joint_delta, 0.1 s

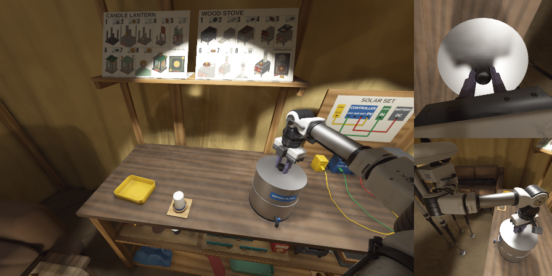R joints 56 107 -91 85 -72 91 -101, 790 -121 238, -1 0 -100, -76 -64 1, 31. Torso joints 664. Base. Camera 255 29 677, 80 27 -54, 32 -95 0

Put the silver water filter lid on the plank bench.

R497508507496508509502469 B500500500
